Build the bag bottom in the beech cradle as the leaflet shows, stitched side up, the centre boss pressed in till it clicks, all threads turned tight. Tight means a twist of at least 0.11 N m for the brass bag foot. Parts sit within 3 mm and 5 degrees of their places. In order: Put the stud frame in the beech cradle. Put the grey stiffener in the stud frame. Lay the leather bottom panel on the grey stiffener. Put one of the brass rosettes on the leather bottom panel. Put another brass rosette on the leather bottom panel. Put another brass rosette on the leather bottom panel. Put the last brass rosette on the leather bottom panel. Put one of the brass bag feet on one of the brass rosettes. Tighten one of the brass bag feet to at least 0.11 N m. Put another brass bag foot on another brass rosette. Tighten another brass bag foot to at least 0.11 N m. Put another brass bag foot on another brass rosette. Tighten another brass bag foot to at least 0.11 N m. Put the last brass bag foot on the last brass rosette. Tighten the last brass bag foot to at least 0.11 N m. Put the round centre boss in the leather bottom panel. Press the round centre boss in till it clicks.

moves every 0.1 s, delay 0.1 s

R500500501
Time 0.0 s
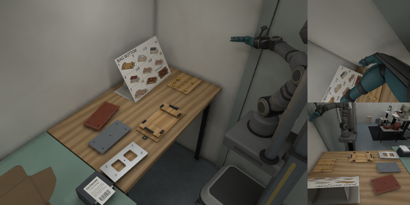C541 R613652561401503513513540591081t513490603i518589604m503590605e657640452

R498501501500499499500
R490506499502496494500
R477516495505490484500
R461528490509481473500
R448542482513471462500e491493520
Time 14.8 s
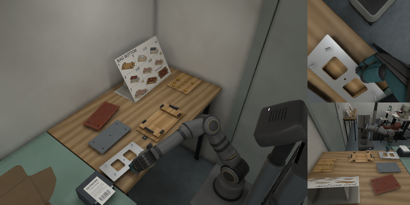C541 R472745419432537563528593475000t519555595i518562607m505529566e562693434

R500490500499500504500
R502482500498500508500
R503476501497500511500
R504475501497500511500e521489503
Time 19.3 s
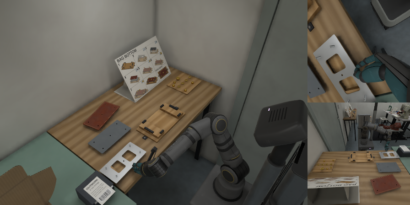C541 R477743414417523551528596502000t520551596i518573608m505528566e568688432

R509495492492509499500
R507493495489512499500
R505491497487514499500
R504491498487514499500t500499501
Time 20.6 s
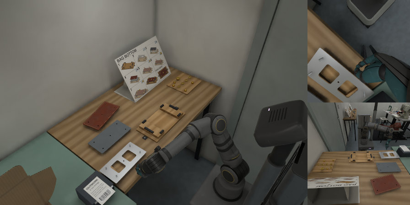C541 R481739411431538562528593475000t520552596i518572608m505528566e567689431

Ri500504499
Ri500503499
hold
Ri500499499
Ri500497500
Ri500497500
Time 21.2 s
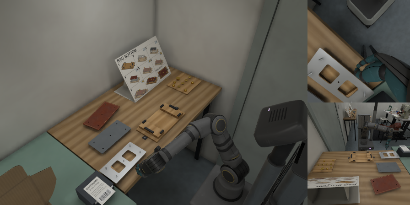C541 R481739411431537562528593475000t520552596i518573606m505528566e567689431

Rt500500499i500496499
hold
Ri500497499
Rt500500499
hold
Rt500499501
hold
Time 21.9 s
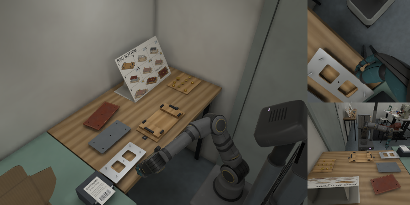C541 R481739411431537562528593475000t520552594i517569605m505528566e567689431

hold
R498503504500498500500
R495507507500496500500
R490513513500493500500
R486516516500492500500
R484513518500493500500
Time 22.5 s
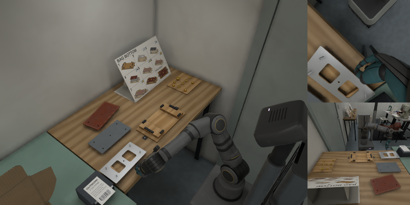C541 R480740412430537561528593476000t520551596i517569605m505528566e567689432

R484508516
R486503513
R488501510
hold
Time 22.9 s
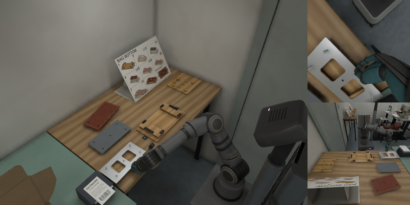C541 R474745417426538556530593478000t520551596i517569605m505528566e565692435

hold
hold
hold
Rt500505496i500493500
R500499501i501494502
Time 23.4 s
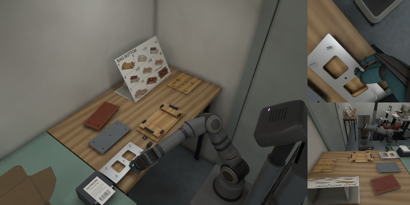C541 R472745419426537555530593478000t520551596i517569605m505528566e564692436

Rt500505496i501486498
Ri501486497
Rt500503498i501487498
Rt500505497i500489498
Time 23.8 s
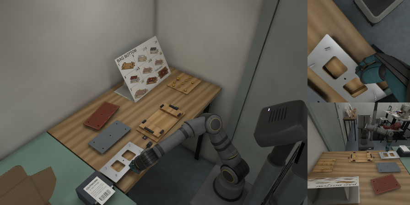C541 R472745419426537555530593478000t520554593i519561606m505528566e564692436

Rt499507495
Rt499509493
Rt500512491
Rt500513489
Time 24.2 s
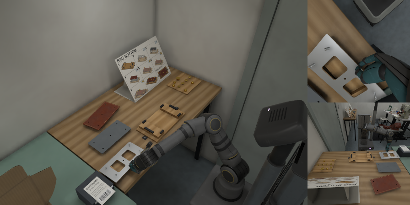C541 R472745419426537555530593478000t520554593i520562606m505529566e564693436

hold
hold
R500495501499500502500
R501490500498500505500e506498503
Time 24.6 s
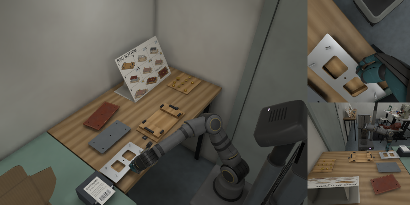C541 R472745419426537555530593478000t520556592i520563606m505529566e564692436

R502481501497501508500
R503475501496501511500
R503475502496501511500
R503479501497500509500
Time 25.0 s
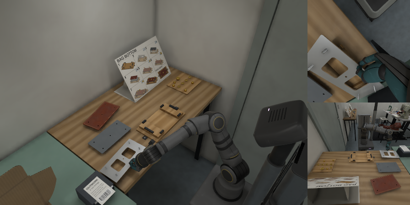C541 R472739419423533555521594474000t520557591i520564606m504529566e567691437

R502487501
hold
hold
R500498501500500501500
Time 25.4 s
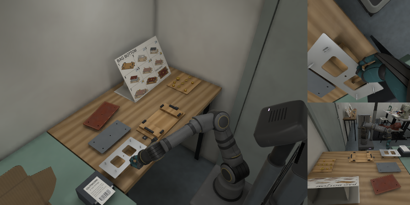C541 R473735419421529554516595472000t519557591i520564606m504529566e572689437

hold
hold
hold
R503499504500500501500
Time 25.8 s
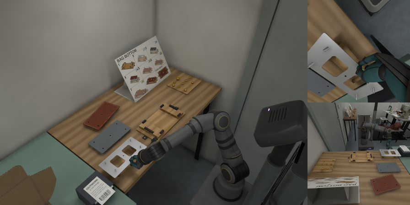C541 R473734419421529554515595472000t519557591i520565606m504529566e572689437

R507498509
R513496519500500502500
R520494528501500503500
R528493540501500504500e541498520
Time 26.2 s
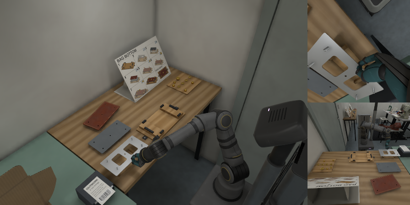C541 R475734422421528554514595472000t519557591i520565606m505529566e575688438

R534494548
R538494555500500502500
R540495558
R541495559500500501500
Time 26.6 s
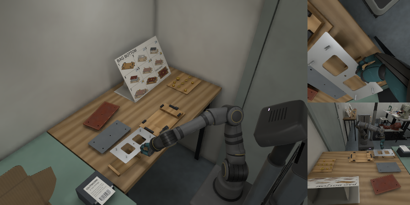C541 R486732438420525554511595472000t519557591i520565606m505529566e589688445

R541495560
R541496560
R541496560
R540496560501500500500
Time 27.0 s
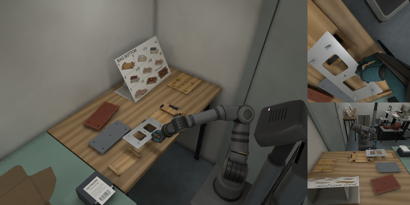C541 R499731457419525553511595472000t520558591i520565606m505529566e606696455

R540498559
R539503558
R538509555500500500500
R534514548
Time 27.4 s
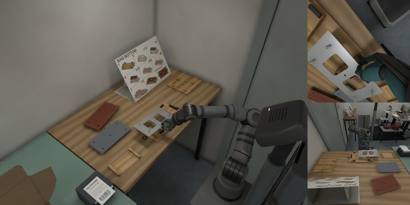C541 R511730474419525553511596473000t520558591i520565606m505528566e621706459

R528517539
R519515528
R512512518
R506506510
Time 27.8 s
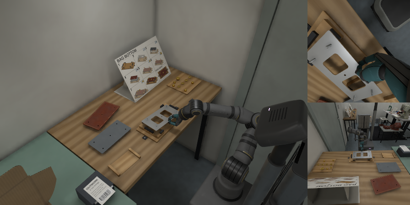C541 R521736489419525553511595472000t520558591i520565606m505528566e630714459

hold
hold
R500500501
hold
hold
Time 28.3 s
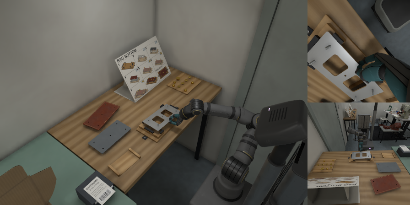C541 R522737491419525553511595472000t520558591i520565606m505528566e631716459

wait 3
R499500500
hold
hold
R499500500501499500500
hold
R499501500503499499500
R498502500504498498500
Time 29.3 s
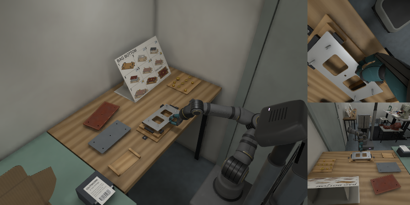C541 R522737490419525553512596473000t520558591i520565606m505528566e631716459

R498503499504498497500
R498504499504498498500
R499506499
R499507500
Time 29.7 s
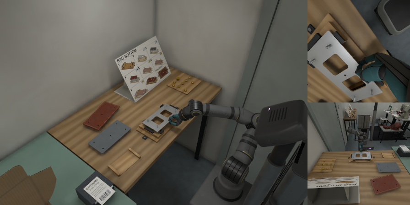C541 R521738490418525552515596477000t520558591i520565606m505528566e630715459

R500507500
R500506500
hold
hold
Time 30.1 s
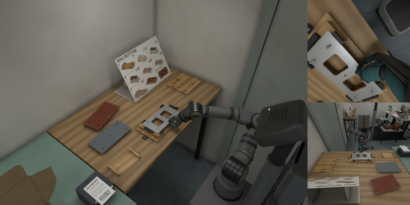C541 R521741490418524552515597479000t520558591i520565606m505528566e630715459

hold
Rt497495504i500504500
Rt490479512i500509500
Rt487476512i500513499
R499501501500500499500t492478509i500508499
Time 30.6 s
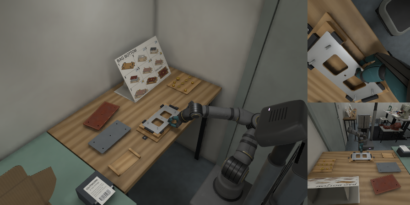C541 R521741490418524552515597479000t515548598i520571606m505528566e631715459

Rt502500500i499500499
Rt506509496i498495499
Rt506512495i497494499
Ri497494500
